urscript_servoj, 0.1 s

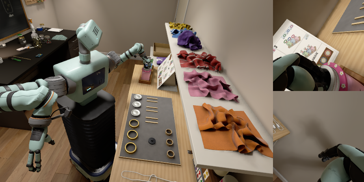R joints 113 117 -84 127 -145 125 -136, 358 -460 322, 0 0 -100, 50 -87 0, 81, tips 13 -10 103, 18 89 104, 3 90 105. L joints -33 35 79 115 117 -113 11, 125 611 148, 2 3 -100, -98 -18 -3, 6, tips 13 -31 104, 20 -50 106, 5 -49 105. Torso joints 254. Base. Camera 758 -533 852, -42 67 -61, 81 58 7
servoj([1.9641, 2.0364, -1.4719, 2.2207, -2.5380, 2.1862, -2.3683]) # right
rq_move(0) # right
set_thumb([0.013, -0.010, 0.103]) # right
set_index([0.018, 0.089, 0.104]) # right
set_middle([0.003, 0.090, 0.105]) # right
servoj([-0.5772, 0.6117, 1.3788, 2.0148, 2.0373, -1.9719, 0.1923]) # left
rq_move(237) # left
set_thumb([0.013, -0.031, 0.104]) # left
set_index([0.020, -0.050, 0.106]) # left
set_middle([0.005, -0.049, 0.105]) # left
set_torso([0.254])
set_base([0.000, 0.000, 0.0000])

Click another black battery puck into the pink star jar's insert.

servoj([1.9638, 2.0360, -1.4725, 2.2207, -2.5379, 2.1854, -2.3674]) # right
servoj([-0.5778, 0.6128, 1.3773, 2.0141, 2.0370, -1.9717, 0.1927]) # left
rq_move(233) # left
set_thumb([0.013, -0.029, 0.104]) # left
set_index([0.020, -0.051, 0.106]) # left
set_middle([0.005, -0.050, 0.105]) # left
set_base([0.000, 0.000, 0.0004])
